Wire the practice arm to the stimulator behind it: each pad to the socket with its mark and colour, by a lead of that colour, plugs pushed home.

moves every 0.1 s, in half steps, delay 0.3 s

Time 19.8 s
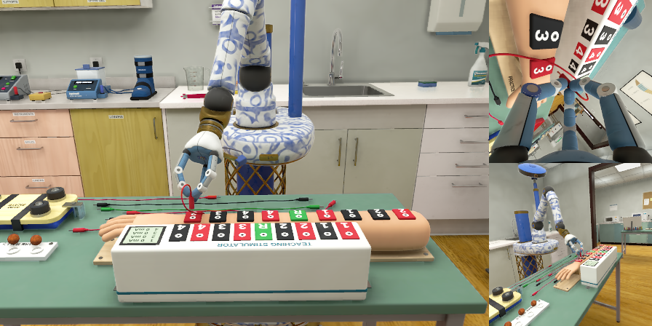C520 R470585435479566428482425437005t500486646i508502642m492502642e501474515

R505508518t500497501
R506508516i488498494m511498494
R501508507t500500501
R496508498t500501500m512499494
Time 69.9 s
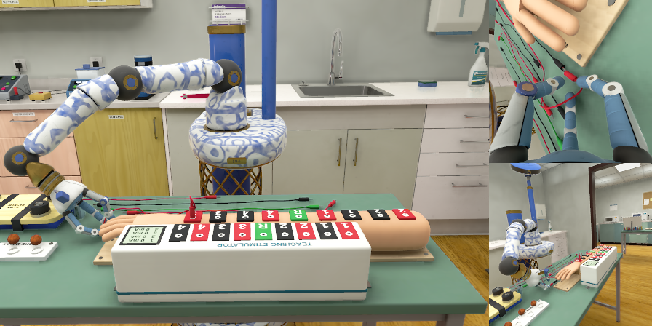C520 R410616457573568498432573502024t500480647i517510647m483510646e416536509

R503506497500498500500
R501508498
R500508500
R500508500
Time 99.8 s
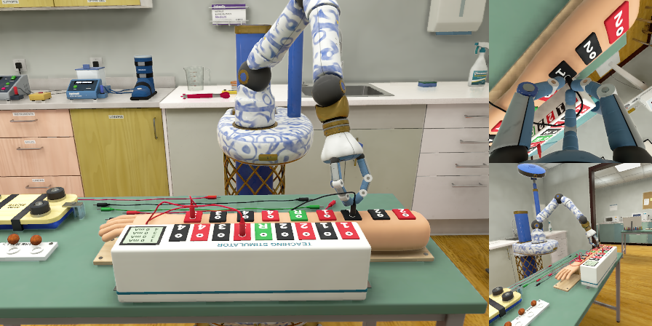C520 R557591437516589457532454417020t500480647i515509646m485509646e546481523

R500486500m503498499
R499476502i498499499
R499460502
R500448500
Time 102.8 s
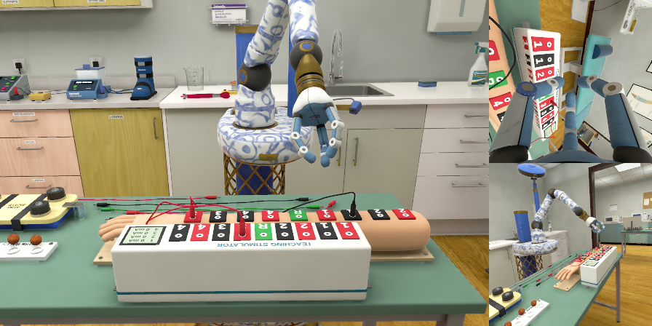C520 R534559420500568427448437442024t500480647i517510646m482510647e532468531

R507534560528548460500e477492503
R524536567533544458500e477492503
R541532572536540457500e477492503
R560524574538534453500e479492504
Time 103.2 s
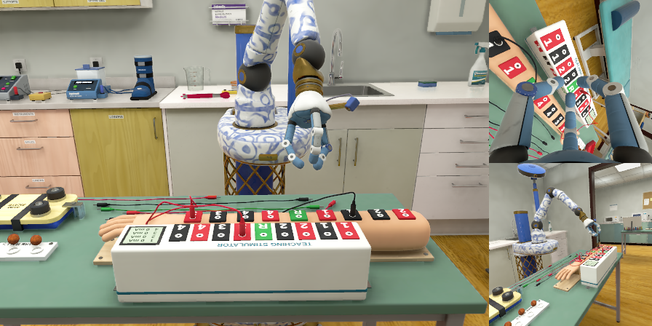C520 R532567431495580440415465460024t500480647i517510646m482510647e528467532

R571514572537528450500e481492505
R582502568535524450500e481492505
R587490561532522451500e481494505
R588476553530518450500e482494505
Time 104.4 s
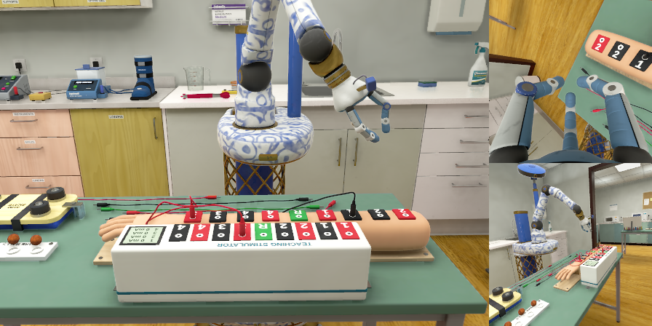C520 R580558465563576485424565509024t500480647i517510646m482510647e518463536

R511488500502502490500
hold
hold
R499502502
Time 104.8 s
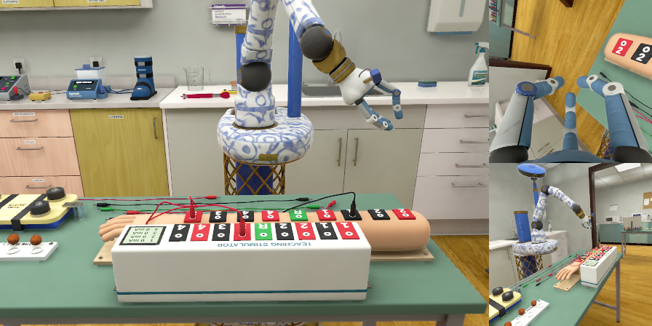C520 R585553466572568486433573513024t500480647i517510646m482510647e517462536

R499514502
R498530499
R496550500
R493568501
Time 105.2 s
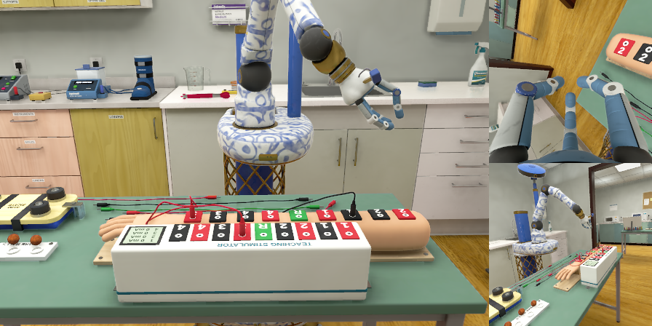C520 R585554467572568486433573513024t500480647i517510646m482510647e517463535

R488588503
R483604504
R482610505499498502500
R482610505e508554430
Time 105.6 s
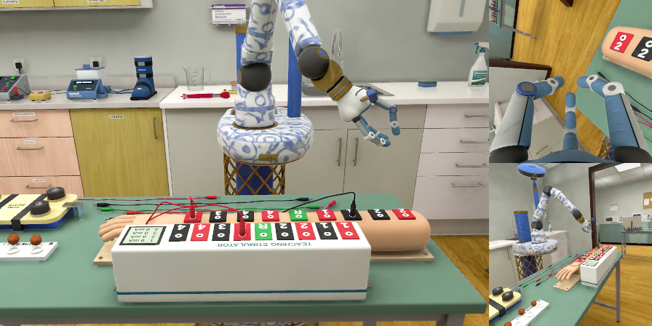C520 R584571467572568486433573513024t500480647i517510646m482510647e518467527

R487612505e512562431
R495610502
R504596500
R513578499
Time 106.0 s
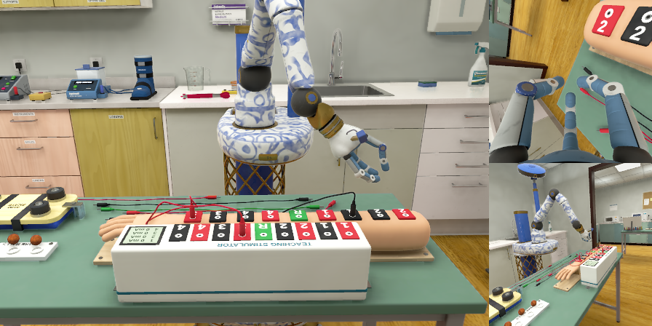C520 R581593467572568487433573512024t500480647i517510646m482510647e520479511

R516560498
R516546498502500501500
R513530499
R509518499
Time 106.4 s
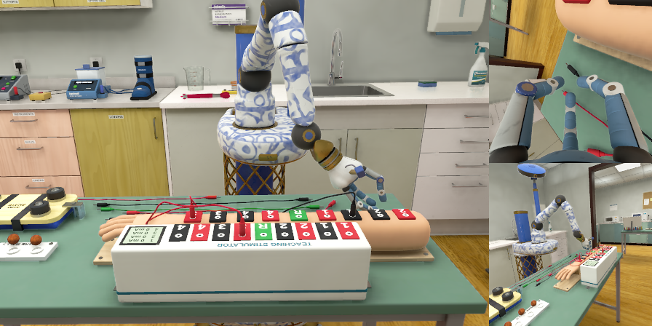C520 R584612467572568487433573512024t500480647i517510646m482510647e523493501

hold
hold
R500498500
hold
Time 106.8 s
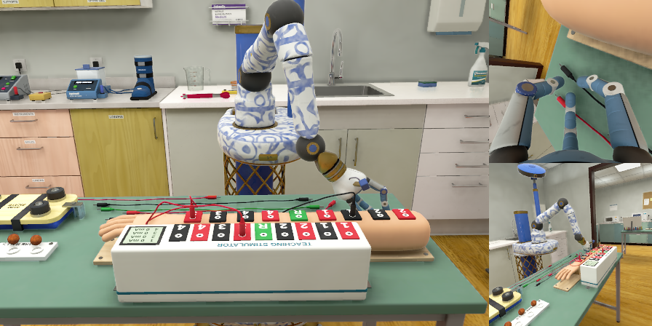C520 R585615467572568487433573513024t500480647i517510646m482510647e524497499

R503500499
R512504497
R524506495500502500500
R529508493
R527510494500504500500
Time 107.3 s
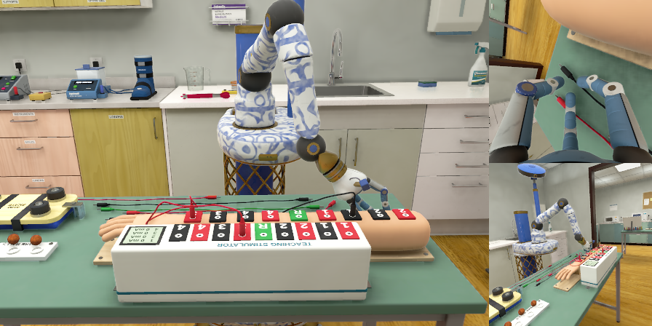C520 R587616466572568487433573513024t500480647i517510646m482510647e525497498

R517510496
R505510498
R500512500
R500512500
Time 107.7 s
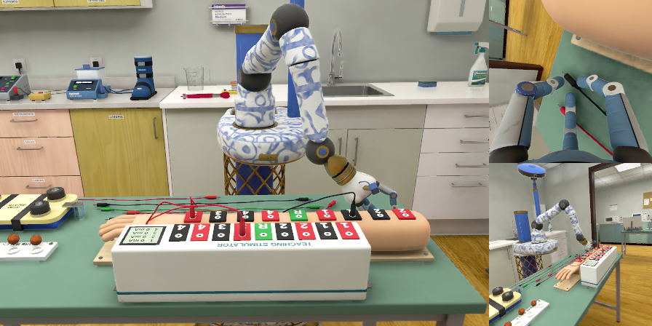C520 R592618465572568486433573514024t500480647i517510646m482510647e528500498

R500512500
R502512501i500503502m500503501
Ri500505502m500505501
Ri501506503m500506502
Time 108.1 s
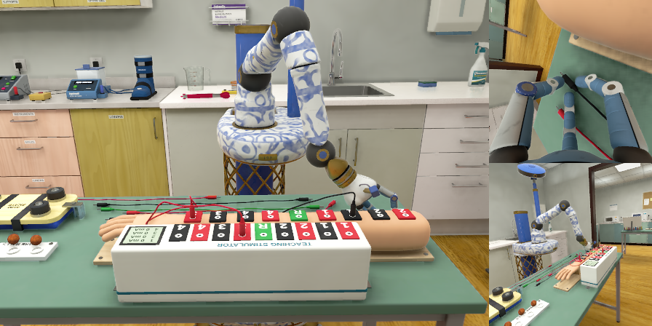C520 R591619465572568485433573514022t500480647i517506645m483506646e528501497

R503508499i501507503m499507502
Ri502508503m499508503
Rt500505500i492500500m508500500
Ri486498493m513497494
Rm512497494
Rt500501500i494501497m504500498
Ri496503500m502503501
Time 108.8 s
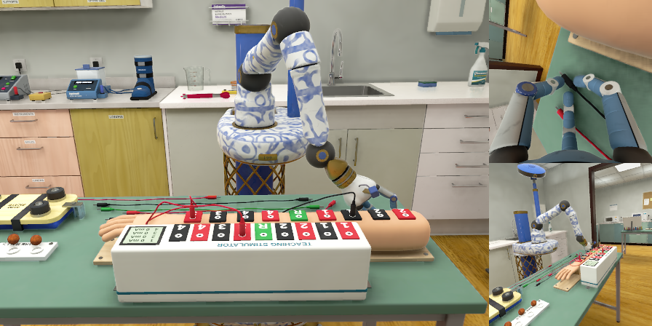C520 R591620465572568485433573514015t500482647i513503645m486504645e528502497

Ri495502499m503503500
R500502500i496501499m503502500
Ri496501498
Rm502502500
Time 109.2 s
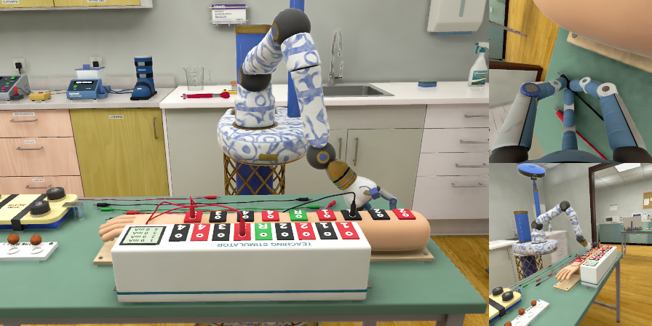C520 R592620465572568485433573514007t500485647i508503643m490503643e529502497

Rm501502501
Ri497500499m500503501
hold
Ri498500500m499503502
Ri488497494m511498496
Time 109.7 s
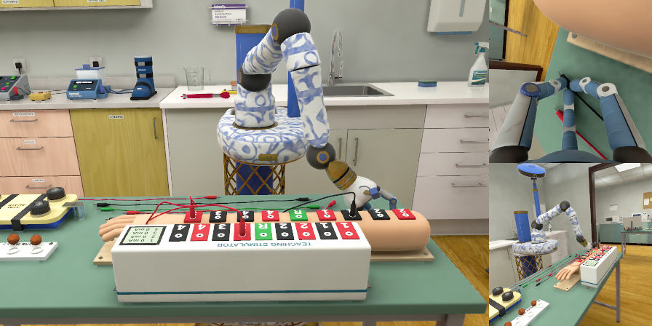C520 R592620465572568485433573514007t500485647i508503642m490502643e529502497

Ri487497492m513497492
hold
Rm512499493
hold
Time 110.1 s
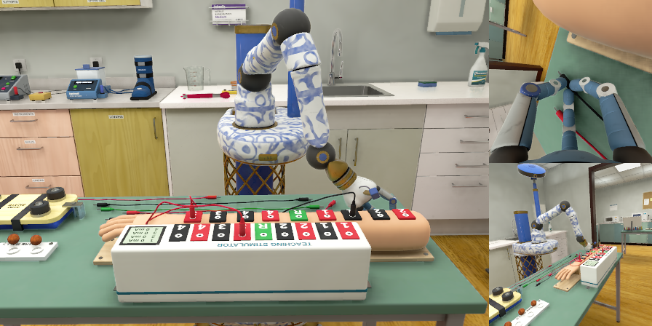C520 R592620465572568485433573514006t500484647i508502643m490501643e529502497

Rt500502499
hold
hold
Rt500503499
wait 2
R500484500
R500466500500498500500
R498446495498492504500
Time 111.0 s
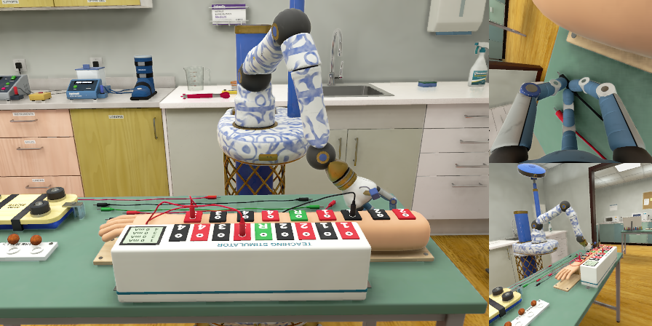C520 R592621465572568485433573514006t500485646i508501642m491501642e529502497

R495434491499484506500
R493432482502472512500e503456529
R489438476501460518500e525470528
R487448475499452522500
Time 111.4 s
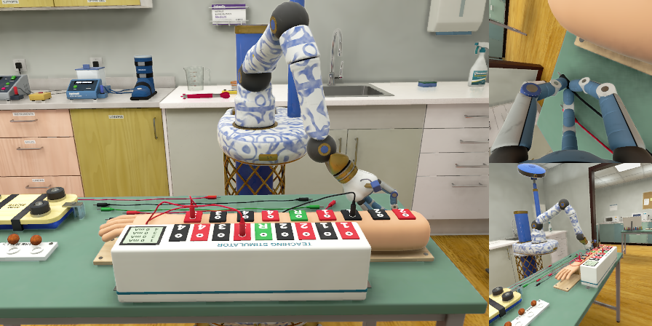C520 R591610464571570489431571509005t500485646i508502642m491502643e526494501

R485456474499450523500
R485462474496450524500
R488464477492452523500
R487466479491452522500
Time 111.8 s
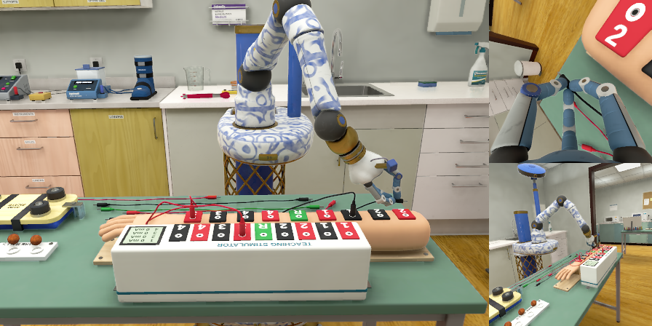C520 R588599460559580511422560485005t500485646i508502642m491502643e532490506

R487468479491452522500
R488470477489452521500
R490472478485452520500
R489472480481454520500
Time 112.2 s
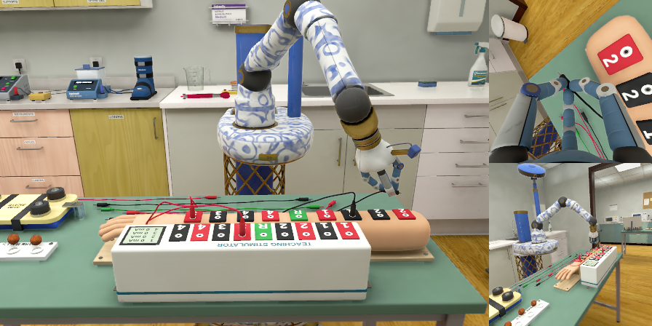C520 R584591455538590523424544453005t500485646i508502642m491502643e539493506

R488472482479454519500
R488472482478454517500
R488474482476456516500
R490476483474456515500
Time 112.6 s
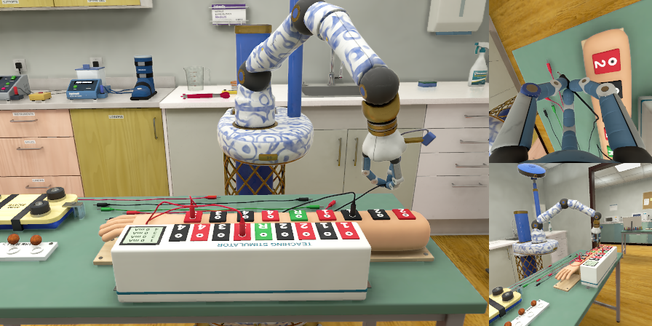C520 R581586451519596521437528427005t500485646i508502642m491502643e543494508

R489476484473456512500
R487476484469458511500
R487478484467458510500
R491480485465460507500
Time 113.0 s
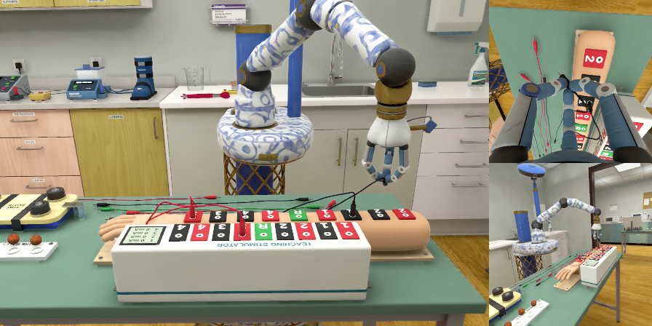C520 R578580446502600504468505405005t500485646i508502642m491502643e546490513

R491480485463462504500
R488482486462462501500
R488484486461464499500
R490486487459466495500
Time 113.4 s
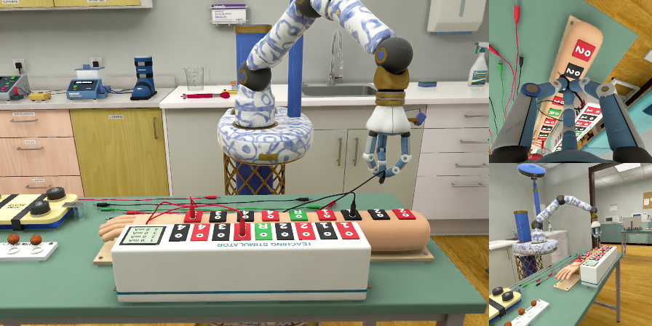C520 R575576442499598478498478402005t500485646i508502642m491502643e545481522

R492490488457470493500
R494494489457472488500
R496502489456474485500
R495516491460480487500
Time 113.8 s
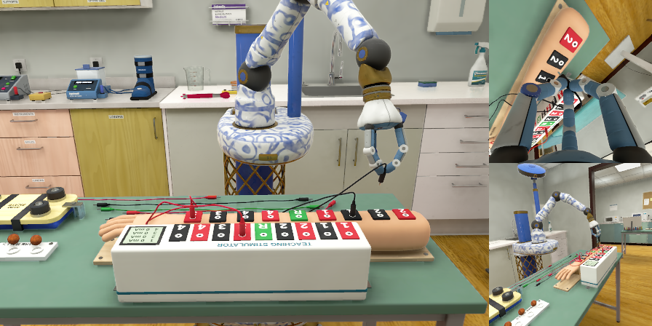C520 R573573438511587451520450416005t500485646i508502642m491502643e540473529

R498530495468486488500
R499540497482492492500
R498544499
R500536500
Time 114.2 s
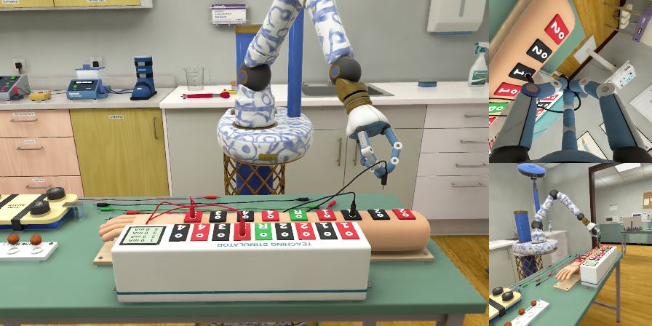C520 R573576436528568432527427437005t500485646i508502642m491502643e539473529

R501522498498500499500
R500510500
hold
hold
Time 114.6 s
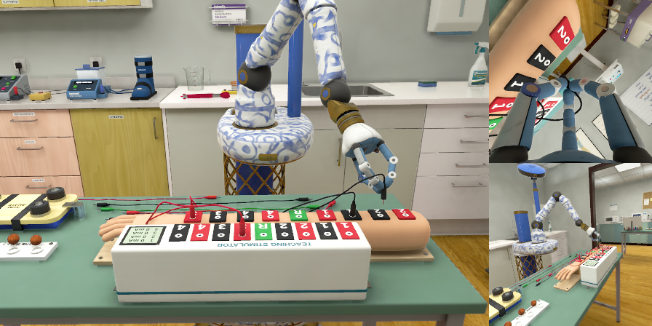C520 R573583436529566431526425440005t500485646i508502642m491502643e542477525

hold
hold
hold
hold
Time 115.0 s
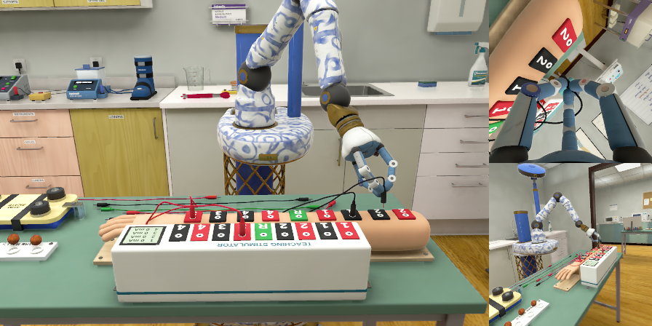C520 R573584436530565430526424440005t500485646i508502642m491502643e543477525

hold
hold
hold
hold
